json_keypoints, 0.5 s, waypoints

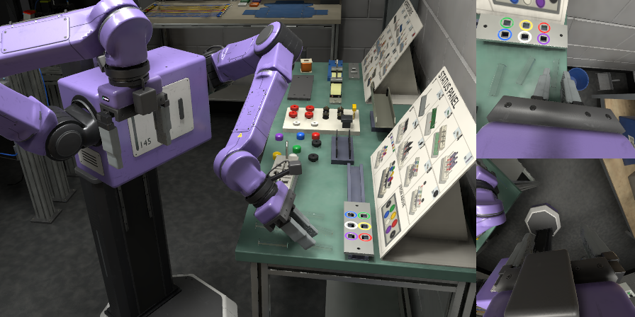R 391 -251 281, 0 0 -100, 0 -100 0, 94. L 575 -4 28, 64 30 -71, 43 -90 0, 24. Camera 1029 -677 672, -60 63 -49, 74 67 -4
{"right": {"points": [390.5, -250.9, 401.2, 390.6, -193.8, 281.3, 390.7, -307.8, 281.2]}, "left": {"points": [497.9, -40.3, 113.1, 584.2, -23.5, 28.5, 565.2, 16.0, 28.4]}}

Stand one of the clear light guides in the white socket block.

{"right": {"points": [390.2, -251.0, 401.2, 390.3, -193.9, 281.2, 390.4, -307.9, 281.1]}, "left": {"points": [497.4, -40.0, 104.9, 583.8, -23.4, 20.4, 564.9, 16.1, 20.2]}}
